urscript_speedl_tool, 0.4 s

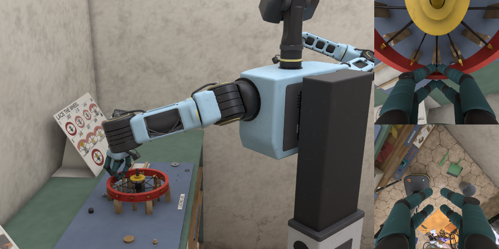R 402 350 1558, 0 100 0, 80 0 59, 13, tips 19 -14 131, 19 15 131, -19 15 131, -19 -14 131. L -268 595 1315, -19 97 14, -57 0 -82, 0, tips 18 8 131, 19 -8 131, -19 -6 130, -19 5 130. Base. Camera 683, -1 30 95, 100 2 0

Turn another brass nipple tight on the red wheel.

speedl(in_tool([0.000, 0.000, 0.000, 0.00, 0.00, 0.00]), a=5) # right
rq_move(226) # right
set_thumb([0.000, 0.000, 0.000]) # right
set_index([0.000, 0.000, 0.000]) # right
set_middle([0.000, 0.000, 0.000]) # right
set_ring([0.000, 0.000, 0.000]) # right
speedl(in_tool([0.005, 0.008, 0.000, 0.57, 0.02, -0.35]), a=5) # left
rq_move(255) # left
set_thumb([0.000, -0.005, -0.004]) # left
set_index([0.000, 0.005, -0.004]) # left
set_middle([0.000, 0.007, -0.004]) # left
set_ring([0.000, -0.004, -0.004]) # left
set_base([0.000, 0.000, 0.000])
